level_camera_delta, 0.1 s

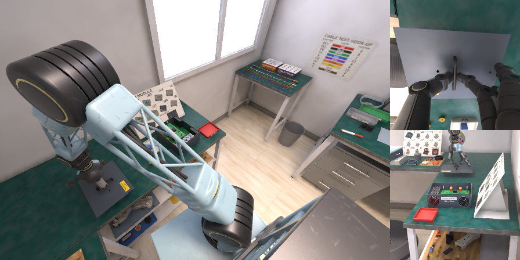R -491 779 357, -4 100 4, -72 -5 69, 3, tips 0 -15 175, 30 96 176, 0 12 177, -30 103 174. Camera 862, 0 73 69, 100 0 0

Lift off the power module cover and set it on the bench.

R491528490500500501497t500525487i500500500m500461476r500506496
